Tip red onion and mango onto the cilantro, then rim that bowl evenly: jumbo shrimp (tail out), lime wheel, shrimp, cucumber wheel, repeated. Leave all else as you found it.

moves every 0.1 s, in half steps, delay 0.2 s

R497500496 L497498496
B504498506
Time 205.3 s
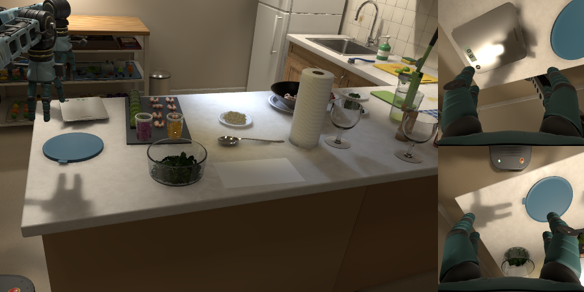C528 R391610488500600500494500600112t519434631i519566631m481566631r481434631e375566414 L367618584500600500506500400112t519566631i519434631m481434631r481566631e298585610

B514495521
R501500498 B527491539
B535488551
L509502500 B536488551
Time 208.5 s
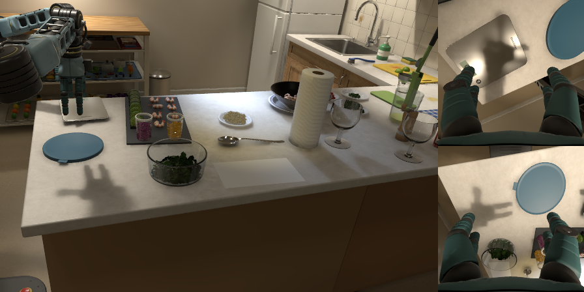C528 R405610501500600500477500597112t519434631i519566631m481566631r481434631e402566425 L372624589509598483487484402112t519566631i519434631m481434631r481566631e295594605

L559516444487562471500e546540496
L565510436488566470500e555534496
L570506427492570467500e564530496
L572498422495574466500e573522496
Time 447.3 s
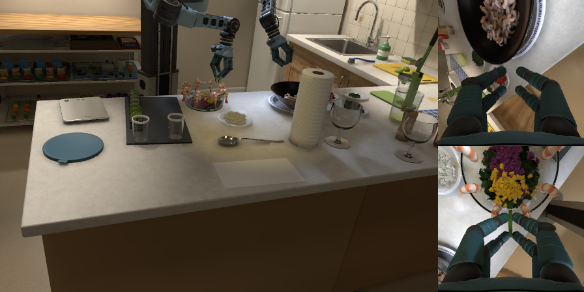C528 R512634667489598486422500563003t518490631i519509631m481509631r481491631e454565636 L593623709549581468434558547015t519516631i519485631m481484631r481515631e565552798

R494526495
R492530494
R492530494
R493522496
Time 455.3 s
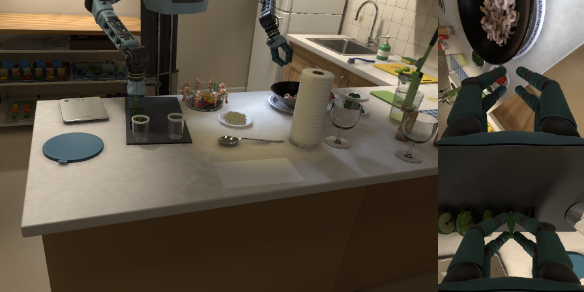C528 R434649581500600500522500402002t518491631i519509631m481510631r481491631e388557630 L593623708549581468434558547015t519516631i519485631m481484631r481515631e565552798

R619436494502522496500
R635440511500526496500
R636446536500530496500
R633454561499532493500
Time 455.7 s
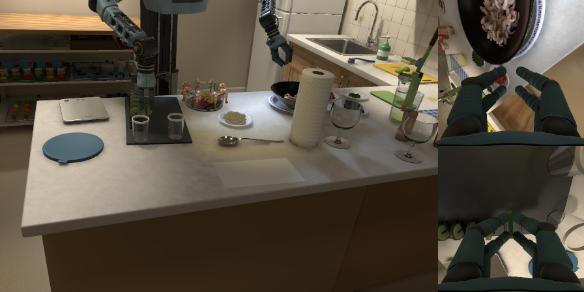C528 R449639578502600500513500401002t518491631i519509631m481510631r481491631e397558627 L593623708549581469434558547015t519516631i519485631m481484631r481515631e565552798

R623460581499534493500
R612466598499534493500
R601472612500536491500e532506494
R588480624500536491500e527506495
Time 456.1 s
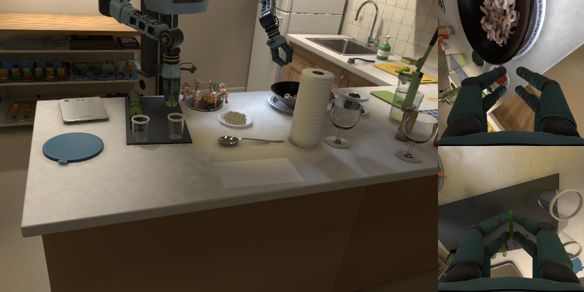C528 R472632588505600499494499400002t518491631i519509631m481510631r481491631e404559625 L593623708549581468434558547015t519516631i519485631m481484631r481515631e565552798

R574486635500536491500e521506497
R559490643499536493500
R542494650499536493500
R526498654499536493500
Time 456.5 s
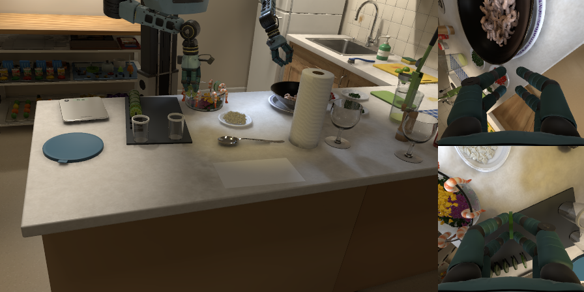C528 R487629609509600497474499403002t518491631i519509631m481510631r481491631e407560625 L593623708549581468434558547015t519516631i519485631m481484631r481515631e565553798

R508504656499534493500
R491508654499532493500
R470514650498532495500
R449518642498530495500
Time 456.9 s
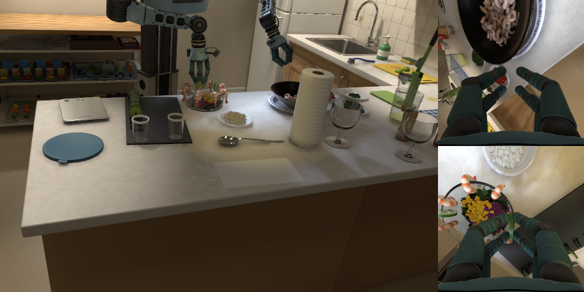C528 R491628634512599493455499411002t518491631i519509631m481510631r481491631e409564626 L593623708549581468434558547015t519516631i519485631m481484631r481515631e565553798

R437518623499526497500e489526513
R436518593499520497500
R447514561501512498500
R465510534
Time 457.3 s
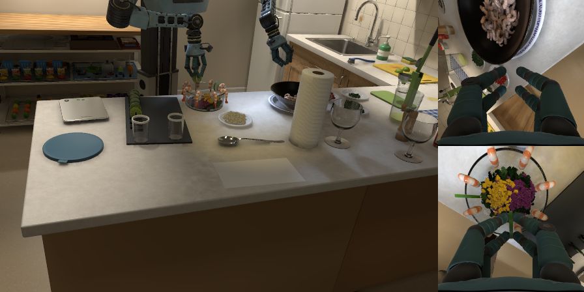C528 R484631657514598489441499419002t518491631i519509631m481510631r481491631e408569628 L593623709549581468434558547015t519516631i519485631m481484631r481515631e565552798

R481506515502502501500
hold
hold
hold
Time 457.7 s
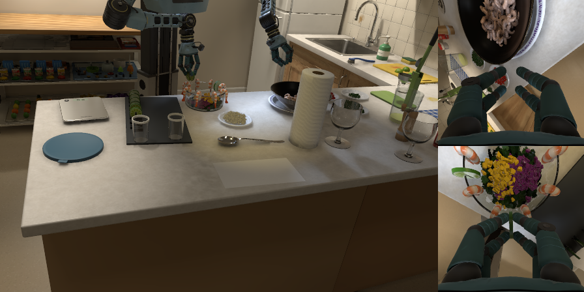C528 R478633663514598489438500422002t518491631i519509631m481510631r481491631e406570629 L593623708549581468434558547015t519516631i519485631m481484631r481515631e565553798

hold
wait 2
R496500500
hold
hold
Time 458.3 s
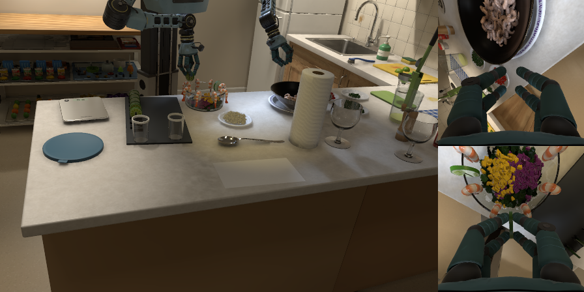C528 R478633663514598489438500422002t518491631i519509631m481510631r481491631e406570629 L593623708549581468434558547015t519516631i519485631m481484631r481515631e565552798

hold
R501508498
R504518496
R506526496
R504530496
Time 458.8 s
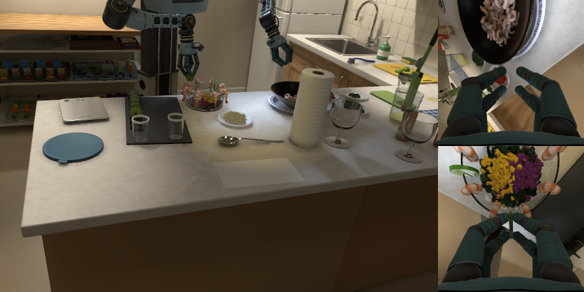C528 R478634663514598489438500422002t518491631i519509631m481510631r481491631e406571629 L593623708549581468434558547015t519516631i519485631m481484631r481515631e565553798

R504534496
R503536495
R501528498
hold
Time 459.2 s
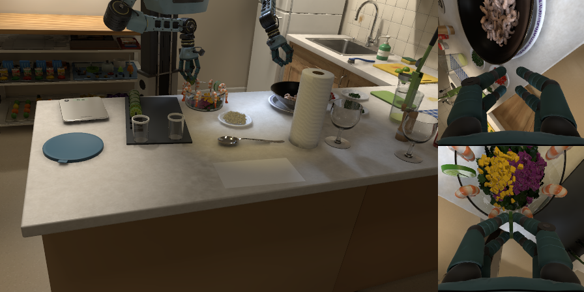C528 R479639662513599489438500422002t518491631i519509631m481510631r481491631e406573630 L593623708549581468434558547015t519516631i519485631m481484631r481515631e565552798

R500504500
hold
hold
hold
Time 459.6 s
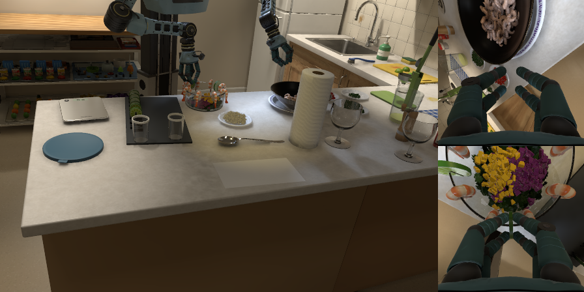C528 R479642662513598489438500422002t518491631i519509631m481510631r481491631e407573630 L593623708549581468434558547015t519516631i519485631m481484631r481515631e565553798

Rt500502500i500496499r500503499
Rt500501500i500499500m500499500r500501500
Rt500499500i500501500m500501500r500499500
Rt500497500i500503500m500503500r500497500
Rt500495500i500505500m500505500r500495500
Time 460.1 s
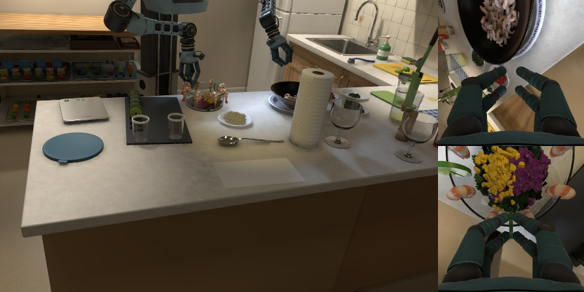C528 R479642661513598489438500422003t518490631i519510632m481510631r481491631e407573630 L593623708549581468434558547015t519516631i519485631m481484631r481515631e565553798

hold
Ri500503500m500502500r500496500
Ri500502499
R496496503i500501499
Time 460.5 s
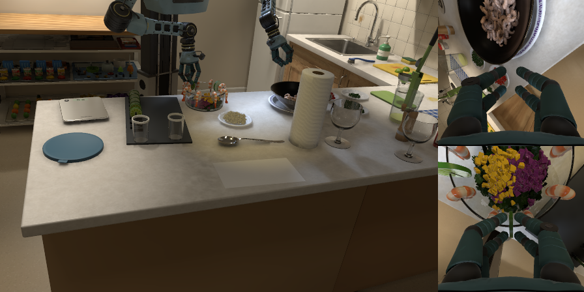C528 R480642661514598489438500422012t518486631i519514632m481515631r481486631e407573630 L593623708549581468434558547015t519516631i519485631m481484631r481515631e565553798

R494480504
R497462501
R517450479500496500500e509476487
R542448452502488501500e522470482
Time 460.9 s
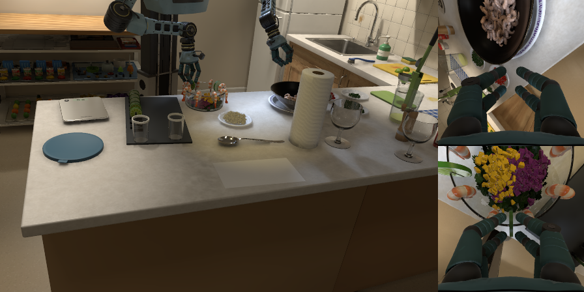C528 R479640662514598489438500422014t518485631i519515631m481515631r481485631e406573630 L593623708549581468434558547015t519516631i519485631m481484631r481515631e565552798

R556454414503480504500e523466480
R560462384503474504500e518464482
R543472363503470504500e504462484
R522480352503466504500
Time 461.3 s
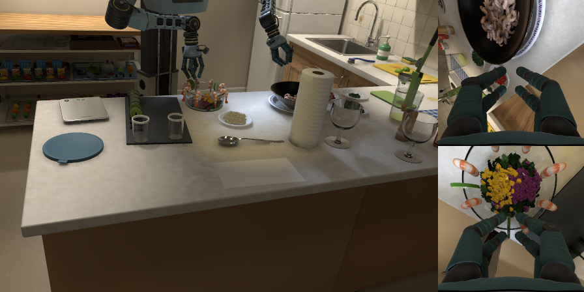C528 R486632653513599491443500417014t518485631i519515631m481515631r481485631e409567627 L593623709549581468434558547015t519516631i519485631m481484631r481515631e565553798

R495488348503464504500
R474494351502462505500
R452500353502462505500
R434506362501460507500
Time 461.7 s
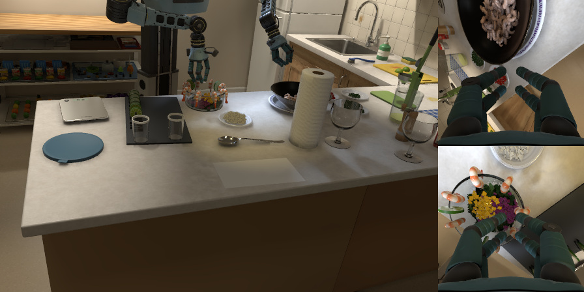C528 R490629628511599496461500408014t518485631i519515631m481515631r481485631e407562625 L593623708549581468434558547015t519516631i519485631m481484631r481515631e565553798

R416512371499460506500
R404516383499462506500
R390522398499462506500
R377526415499464506500
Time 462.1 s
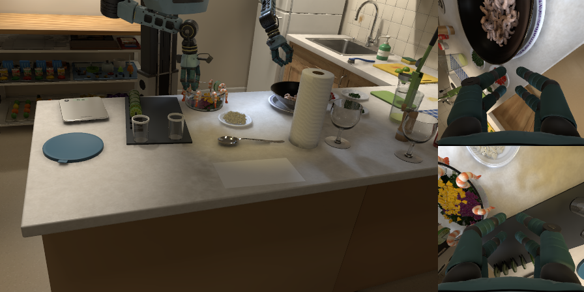C528 R479631605508600499482501402014t518485631i519515631m481515631r481485631e401559626 L593623708549581468434558547015t519516631i519485631m481484631r481515631e565553798

R366532433498464508500
R359536450498466508500
R357540474499468506500
R360542493497472505500
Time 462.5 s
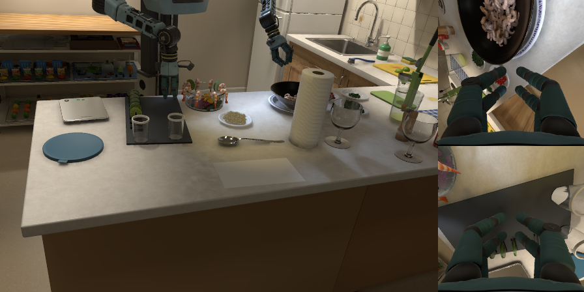C528 R458635590505600500503500400014t518485631i519515631m481515631r481485631e392556628 L593623708549581468434558547015t519516631i519485631m481484631r481515631e565553798

R382538513498478504500
R411532523498484504500
R445520522
R471510514499494502500
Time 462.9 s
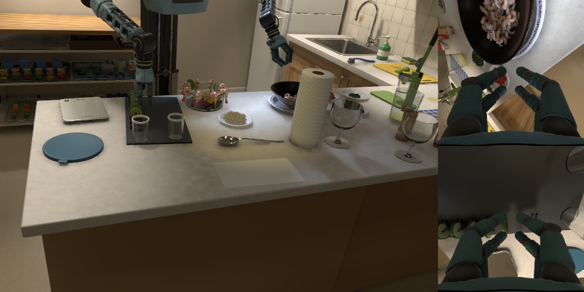C528 R436642589502600500519500402014t518485631i519515631m481515631r481485631e382552633 L593623708549581468434558547015t519516631i519485631m481484631r481515631e565553798

R489504508
hold
hold
hold
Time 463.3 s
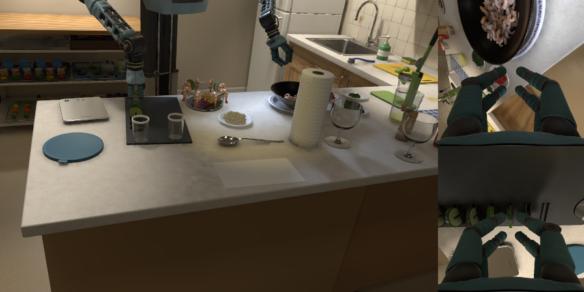C528 R431644591501600499522499403014t518485631i519515631m481515631r481485631e380551634 L593623708549581468434558547015t519516631i519485631m481484631r481515631e566553798

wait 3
R501498503
hold
hold
R498514504502500501500
R498530504
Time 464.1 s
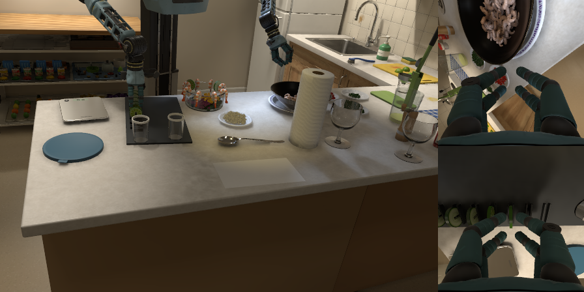C528 R431645591501600500522499403014t518485631i519515631m481515631r481485631e380551634 L593623708549581468434558547015t519516631i519485631m481484631r481515631e566553798

R499542502
R499540502
R499528502499500502500
hold
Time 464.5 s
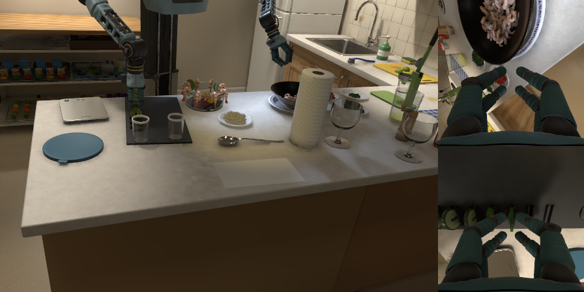C528 R431649591500600501522501403014t518485631i519515631m481515631r481485631e382554633 L593623708549581468434558547015t519516631i519485631m481484631r481515631e565553798

hold
hold
hold
hold
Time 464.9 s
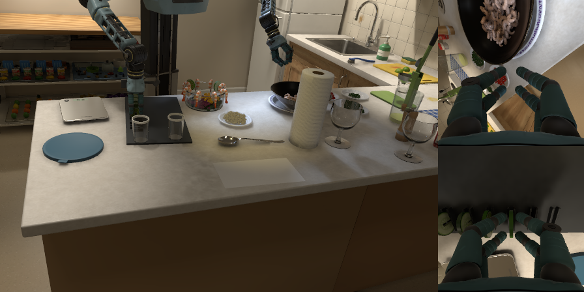C528 R431652591500600500522500403014t518485631i519515631m481515631r481485631e383554633 L593623708549581468434558547015t519516631i519485631m481484631r481515631e565553798

Rt500506500i500495500m500495500r500506500
hold
Rt500506500i500495500m500495500r500506500
Rt500506500i500495500m500495500r500506500
Rt500503500i500497500m500495500r500506500
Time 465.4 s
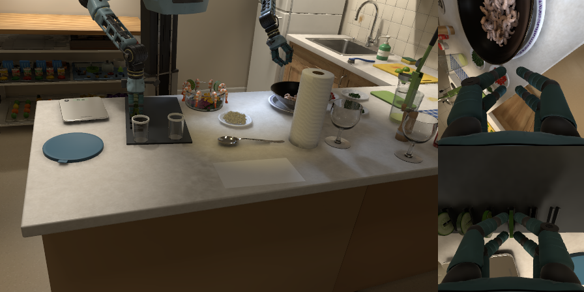C528 R431652591500600500522500403005t518491632i519511631m481511631r481490632e383554633 L593623708549581468434558547015t519516631i519485631m481484631r481515631e565553798

Rt500503498i500496498m500496498r500505498
R499494502i500495497m500496497
R499482502r500504497
R504462504501496498500i500496498
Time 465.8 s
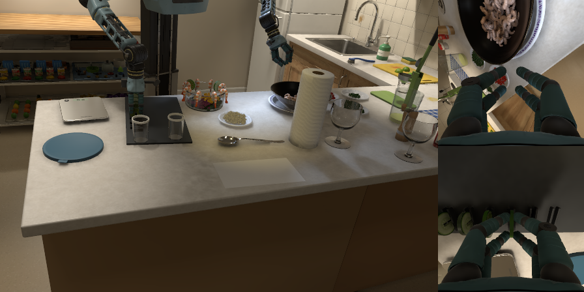C528 R431652591500600500522500403002t518492631i519511631m481510631r481491632e383554633 L593623708549581468434558547015t519516631i519485631m481484631r481515631e565553798

R514440512500490496500
R539428530501480494500
R569426554502470492500
R599436576504462491500
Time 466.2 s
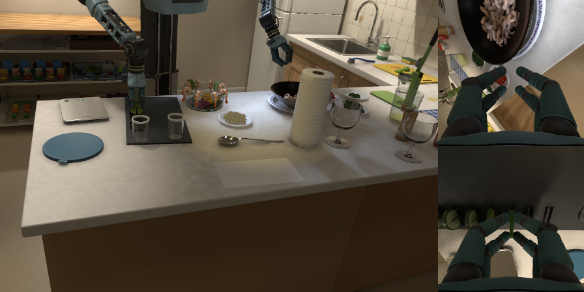C528 R433644593501600500527500404002t518492631i519511631m481510631r481491631e380551634 L593623708549581468434558547015t519516631i519485631m481484631r481515631e565553798

R615448588504458491500e523504485
R624460593507458490500
R627470594507458490500
R626478596507458490500
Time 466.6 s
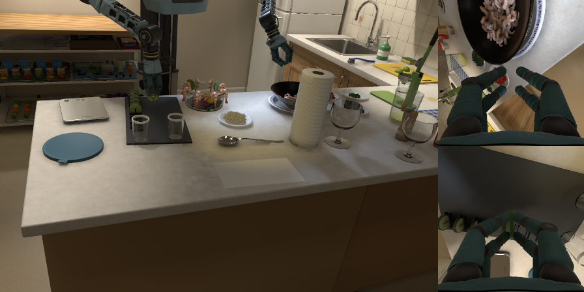C528 R451634606506600503548500412002t518492631i519511631m481510631r481491631e382551632 L593623708549581468434558547015t519516631i519485631m481484631r481515631e565553798

R626484596507456490500
R613492587507458490500
R592500570508462493500
R563504549505470494500
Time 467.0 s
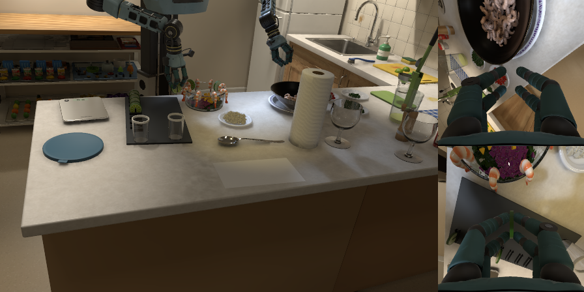C528 R472632622509599509568500427002t518492631i519511631m481510631r481491631e394557628 L593623708549581468434558547015t519516631i519485631m481484631r481515631e565553798

R537504529504480496500
R515502514
hold
hold
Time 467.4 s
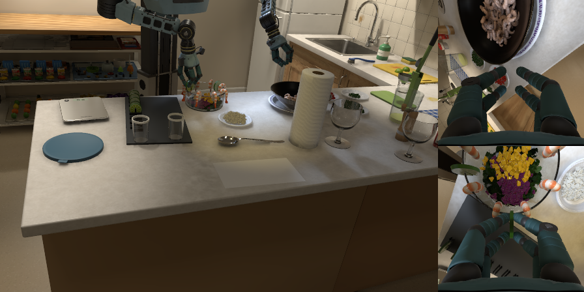C528 R481632628510599513578500437002t518492631i519511631m481510631r481491631e401561626 L593623708549581468434558547015t519516631i519485631m481484631r481515631e565553798

hold
hold
hold
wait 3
R501508503
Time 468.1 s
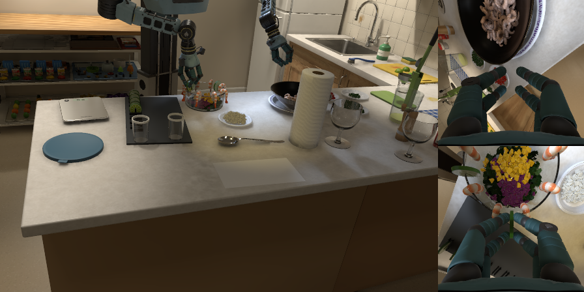C528 R481632628510599513578500437002t518492631i519511631m481510631r481491631e401561626 L593623708549581468434558547015t519516631i519485631m481484631r481515631e565553798

R504516506e510502498
R504522506
R504522506
R502524505
R501528507
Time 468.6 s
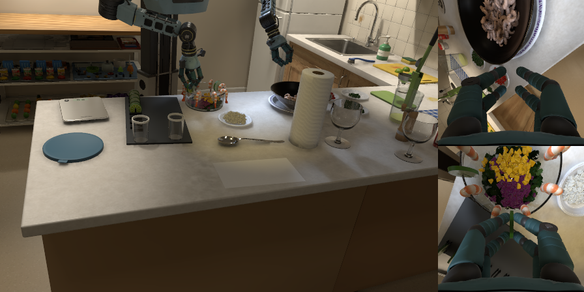C528 R482635629510599513578500437002t518492631i519511631m481510631r481491631e402561626 L593623708549581468434558547015t519516631i519485631m481484631r481515631e565552798

R501530507
R501530507
R500520504
hold
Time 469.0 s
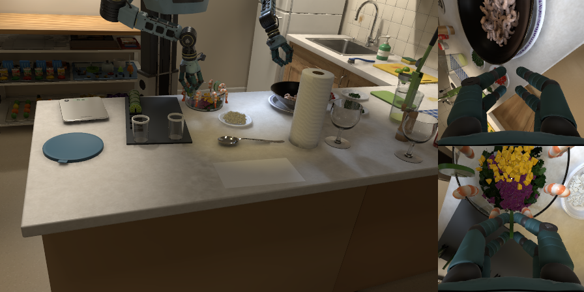C528 R482640630510599514578500437002t518492631i519511631m481510630r481491631e404563627 L593623708549581468434558547015t519516631i519485631m481484631r481515631e565552798

hold
hold
Rt500502499i500497499m500497499r500503499
Rt500501500i500499500m500499500r500501500
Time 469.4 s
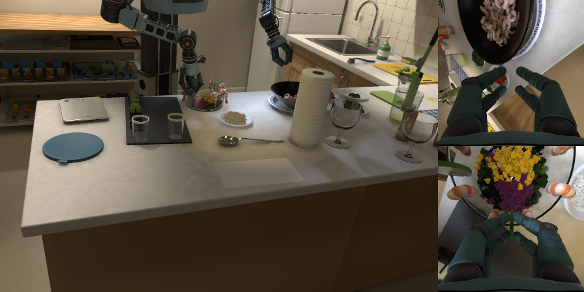C528 R483642630510599513578500437003t518492631i519511631m481510631r481491631e404564627 L593623708549581468434558547015t519516631i519485631m481484631r481515631e565552798

R499500502t500499500i500501500m500501500r500499500
Rt500497500i500503500m500503500r500497500
Rt500495500i500505500m500505500r500495500
hold
Rt500496500i500501500m500502500r500496500
Rr500498500
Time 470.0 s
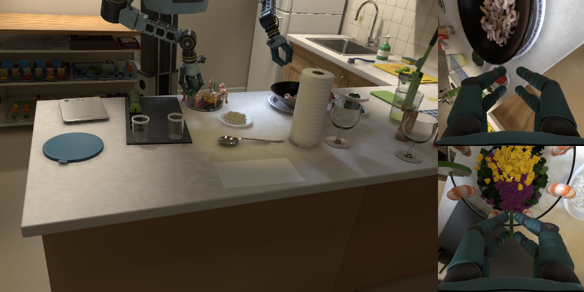C528 R483642630510599513578500437010t518488631i519514631m481514631r481488631e404564627 L593623708549581468434558547015t519516631i519485631m481484631r481515631e565552798

R497496501
R496482498
R491464496500502500500
R470454483497512501500
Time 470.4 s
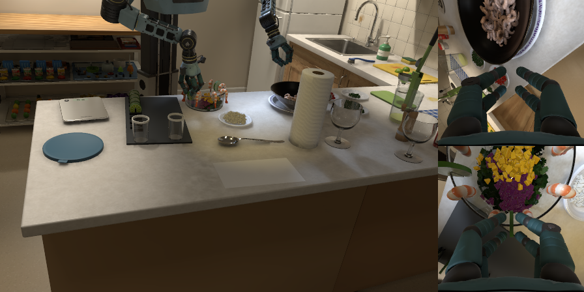C528 R483642630510599513578500437013t518485631i519515631m481515631r481485631e404564627 L593623708549581468434558547015t519516631i519485631m481484631r481515631e565552798

R442454469496524504500i500501500
R409470455495534506500
R387486444494540508500
R375500438494542508500
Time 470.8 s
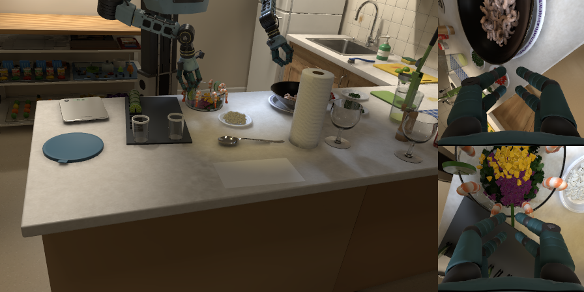C528 R477635626510599511573500431014t518485631i519515631m481515631r481485631e396559628 L593623708549581468434558547015t519516631i519485631m481484631r481515631e565552798

R371508436494540508500
R369516435494540508500
R371520436495540511500
R375528438495540511500
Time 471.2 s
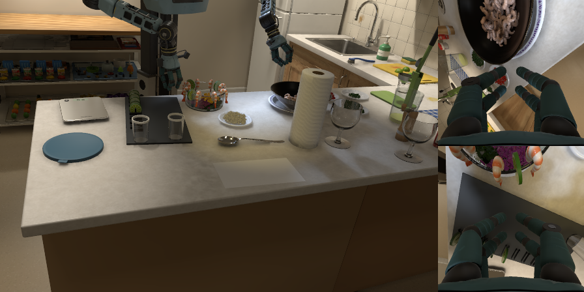C528 R457635616508599505554500416014t518485631i519515631m481515631r481485631e382551633 L593623708549581468434558547015t519516631i519485631m481484631r481515631e565552798

R381532443495540511500
R402538454496536509500
R429538467496530507500
R460530482499520506500
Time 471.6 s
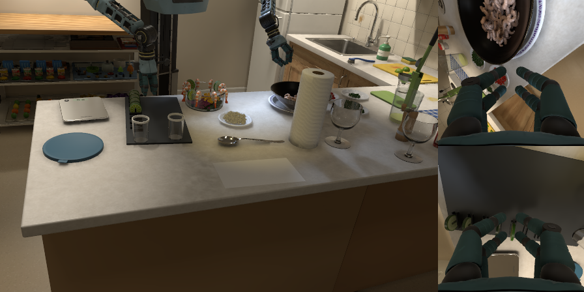C528 R436640605503600501533500406014t518485631i519515631m481515631r481485631e375546637 L593623708549581468434558547015t519516631i519485631m481484631r481515631e565552798

R479518492
R492506498
hold
hold
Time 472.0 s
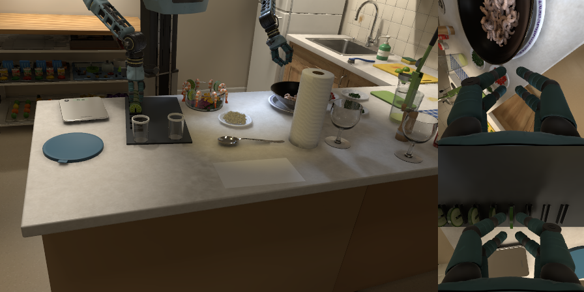C528 R429644601501600501522501403014t518485631i519515631m481515631r481485631e376547637 L593623708549581468434558547015t519516631i519485631m481484631r481515631e566552798

hold
hold
R499516502497500501500
R499532502
R499542502
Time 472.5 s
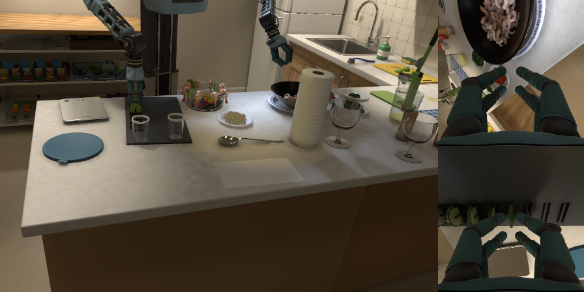C528 R429645601500600500523500403014t518485631i519515631m481515631r481485631e376547637 L593623708549581468434558547015t519516631i519485631m481484631r481515631e566552798

R500540500
R499528502
hold
hold
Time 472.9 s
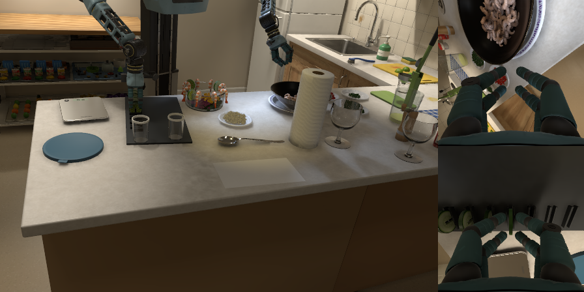C528 R429652601500600500522500403014t518485631i519515631m481515631r481485631e378550635 L593623708549581468434558547015t519516631i519485631m481484631r481515631e566552798

hold
R499498502
hold
Rt500505500i500495500m500496500r500506500
hold
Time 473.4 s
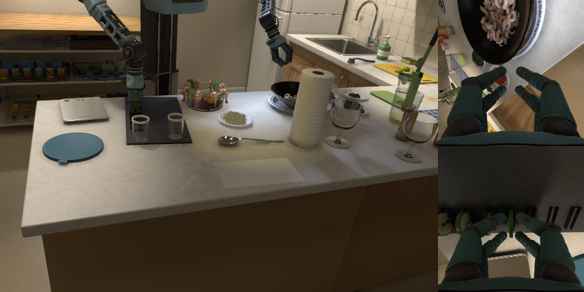C528 R428652601500600500523500403014t518485631i519515631m481515631r481485631e378550635 L593623708549581468434558547015t519516631i519485631m481484631r481515631e565552798

Rt500505500i500495500m500496500
Rt500505500i500495500m500496500r500506500
Rt500505500i500495500m500496500r500506500
Rt500501499i500498499m500498499r500503499
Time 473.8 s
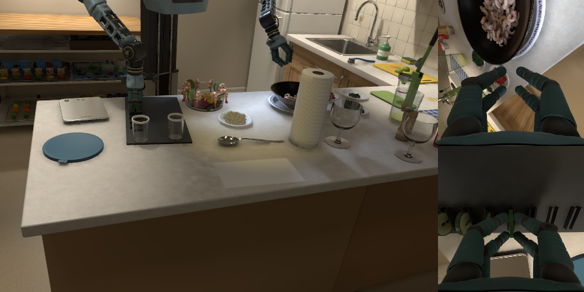C528 R429652601500600500523500403004t518490631i519511631m481511631r481491632e378550635 L593623708549581468434558547015t519516631i519485631m481484631r481515631e566552798

Rt500502498i500495497m500496498r500504497
hold
R499492502i500496498
R499482502i500497499
